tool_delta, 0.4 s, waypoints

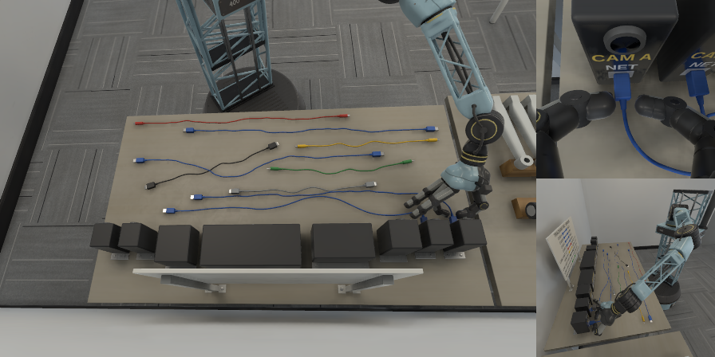R 488 933 243, -11 73 -67, -99 -4 11, 18, tips 0 -22 158, 30 121 160, 0 19 160, -30 121 161. Base. Camera 976, -7 92 38, 100 7 0

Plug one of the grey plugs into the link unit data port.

R496499494500500500502t500500500i500504497m500501500r500504496 B500500500
